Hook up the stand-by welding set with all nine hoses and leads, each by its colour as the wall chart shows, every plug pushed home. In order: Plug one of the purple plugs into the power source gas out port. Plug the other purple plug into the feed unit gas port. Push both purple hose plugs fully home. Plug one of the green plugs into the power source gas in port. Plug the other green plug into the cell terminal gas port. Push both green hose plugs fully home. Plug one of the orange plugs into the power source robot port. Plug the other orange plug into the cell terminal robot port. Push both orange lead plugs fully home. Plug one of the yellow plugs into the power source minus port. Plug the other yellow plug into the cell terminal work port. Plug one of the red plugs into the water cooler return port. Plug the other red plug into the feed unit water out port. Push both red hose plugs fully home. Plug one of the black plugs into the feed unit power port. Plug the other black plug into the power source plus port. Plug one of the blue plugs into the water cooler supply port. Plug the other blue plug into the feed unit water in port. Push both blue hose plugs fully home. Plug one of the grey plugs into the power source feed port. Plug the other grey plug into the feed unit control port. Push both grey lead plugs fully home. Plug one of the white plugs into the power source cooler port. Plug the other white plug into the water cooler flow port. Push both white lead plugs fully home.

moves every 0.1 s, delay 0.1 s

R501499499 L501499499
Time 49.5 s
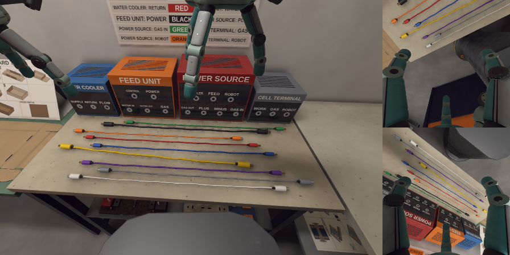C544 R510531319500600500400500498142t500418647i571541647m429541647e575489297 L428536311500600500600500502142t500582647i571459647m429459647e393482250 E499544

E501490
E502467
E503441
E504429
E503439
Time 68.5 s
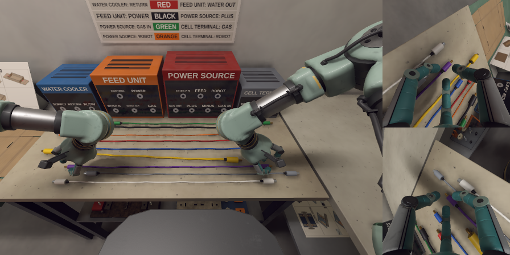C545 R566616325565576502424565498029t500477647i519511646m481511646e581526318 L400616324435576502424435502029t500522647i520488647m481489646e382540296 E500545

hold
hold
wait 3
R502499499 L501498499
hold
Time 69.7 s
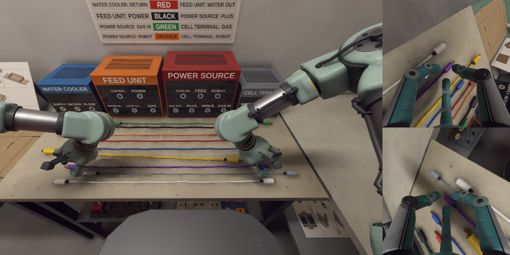C545 R565618325564576501424564499028t500478647i519511646m481511646e580527318 L400618324435576501424435501028t500522647i519489647m481489646e382541297 E500545

R505510510t500501500i499499500m501499500e508519503 L486511510t500499500i499501500m501500500
R505514513500501500500t500503499i496498499m504498499e513526503 L482515512t500497499i496503498m504502498
R506517513t500500501i501501501m499501501e511530504 L481517512500499500500t500495498i493504497m507504497
R505518512t500502499i498499499m502499499e509526503 L483518511t500500501i499500500m500500501
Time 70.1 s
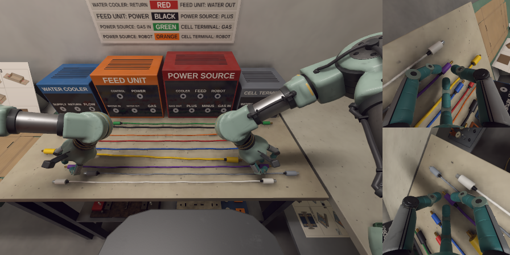C545 R566621329564576500424564499021t500481646i516509645m484509645e582531319 L396621327435576500424435500021t500519646i516491645m484490645e380544296 E500545

R504518508501501500500t500500501i501501501m499501501 L487518508t500498500i498501500m502502500
R503518505t500501499i498498499m502499499 L492518505500500500500t500504502i505497503m495498503
R502515502t500504499i494496498m506496498 L496515502t500502501m497499502
R501511501t500499501i501501501m499500501 L499511500
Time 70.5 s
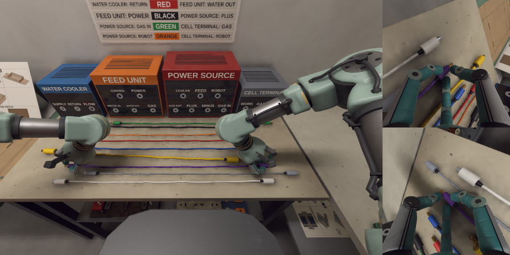C545 R567627331565576500424565500020t500482646i515508645m485509645e584538320 L392627330435576499424435500019t500518646i515492646m485491646e379549294 E500545

R501507500 Lm499498501
Rt500501501 Lt500496500i498499501m502499501
R501505499t500504500 L499505499t500495500i497498502m503499502
Rt500503500 L499505499t500495500i497498502
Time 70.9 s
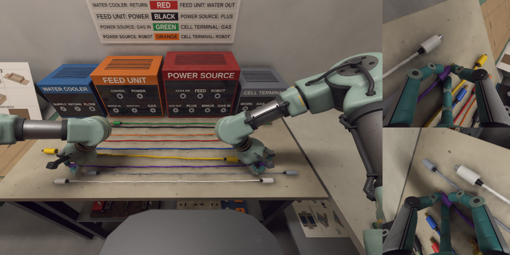C545 R567628332564576500424564501016t500482647i514504644m486505644e583540321 L392628331435576500424435500015t500517647i515496645m486496645e379551296 E500545

Rt500503499i498503501m502502501 Lt500498499i499496501m501497501
Rt500506497i494501499m505500499 Lt500494497i495498498m504498498
Lt500491495i491500496m508500496
Li490500496m509501496
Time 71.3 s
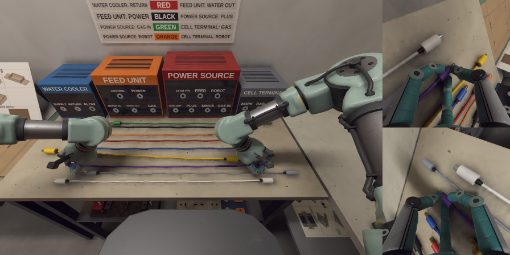C545 R567629333565576500424565501014t500482647i514504644m487504644e583540321 L392628331435576500424435500014t500517647i514496645m487496645e379551296 E500545

Rt500507497i494501499m506501499 Lm508501497
Rt500508497i493501498m507500498 Li491500497
R501501499500500499500t500509496i492500497m508499497 L501501498499500501500
R500498499500500498500 L501498498500500502500
R499495499500500496500 L502494498500500504500
R498491499500500494500 L503491498500500506500
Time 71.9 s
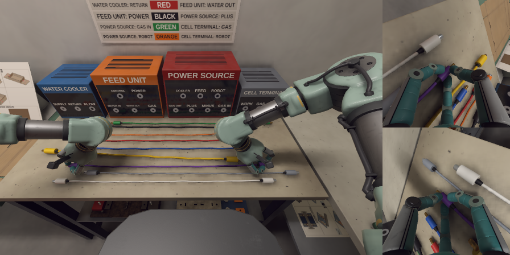C545 R567629332565576500424565501013t500483646i514503644m487504644e582540321 L392628331434576500424434500013t500516646i514496644m488496644e379551296 E500545

R498488498500500493500i491499497m508498497 L504488498500500507500
R497486498500500494500 L504486499500500507500t500498499i490503495m510503495
R498489498500500496500m509498496 L503488498
hold
